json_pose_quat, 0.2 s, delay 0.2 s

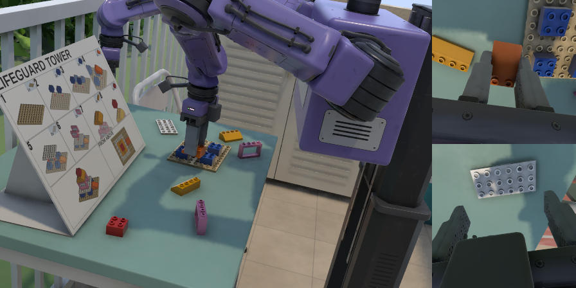R 644 -307 78, 0 0 -100, 28 -96 0, 94. L 340 -22 68, 0 0 -100, -29 -96 0, 30. Base. Camera 233 955 515, 5 -91 -40, -98 -12 14
{"right": {"position": [0.644, -0.307, 0.078], "rotation": [0.001, -0.990, -0.140, 0.001], "gripper": 0.094}, "left": {"position": [0.340, -0.022, 0.068], "rotation": [0.002, -0.989, 0.145, 0.000], "gripper": 0.030}, "base": [0.000, 0.000, 0.000]}

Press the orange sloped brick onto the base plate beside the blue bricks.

{"left": {"position": [0.337, -0.066, 0.070], "rotation": [0.002, -0.910, 0.416, 0.000], "gripper": 0.020}}
